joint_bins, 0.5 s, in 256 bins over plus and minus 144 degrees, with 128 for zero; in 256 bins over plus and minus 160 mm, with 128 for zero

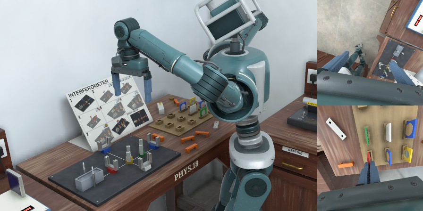R joints 51 129 -91 121 -84 51 -70, 134 -547 970, 0 0 -100, 86 -51 0, 4. L joints 160 61 -127 94 -58 115 -89, 360 378 1329, 0 1 -100, 89 -46 0, 110. Torso joints 476. Base. Camera 90 1652 1824, 14 -91 -38, -99 -12 -7

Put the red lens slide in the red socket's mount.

126 121 145 139 125 138 137 0 128 128 128 128 128 128 128 255 127 128 128 128
